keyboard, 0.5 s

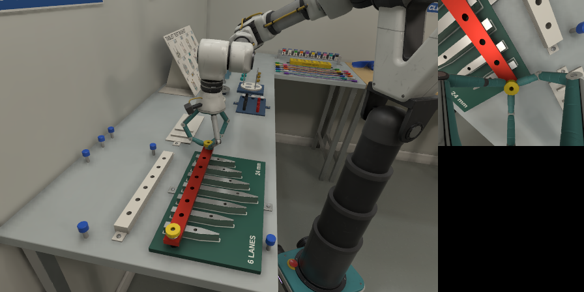R -5 442 657, 0 100 0, -30 0 95, 24, tips 0 -18 167, 17 9 167, -16 9 166. Base. Camera 473, 4 54 84, 100 -7 0

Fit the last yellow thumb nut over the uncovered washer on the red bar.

> q20 z4 thumb 0 -8 3 index 8 5 3 middle -9 7 4
